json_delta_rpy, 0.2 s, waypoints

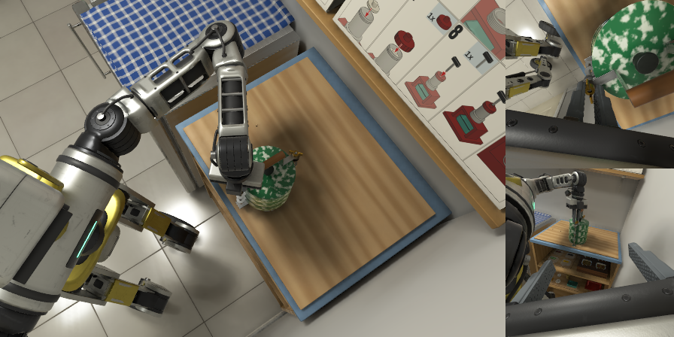R 179 -270 313, 41 90 -14, 87 -33 37, 110. L 323 241 190, 0 0 -100, 98 22 0, 14. Base. Camera 451 22 1055, -12 30 -95, 93 38 0

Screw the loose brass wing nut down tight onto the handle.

{"right": {"position": {"x": 0.0, "y": -0.4, "z": 0.2}}, "left": {"position": {"x": -0.1, "y": 0.0, "z": 0.1}, "rotation": {"roll": 0.0, "pitch": 0.0, "yaw": -11.3}, "grip": 0.00}}
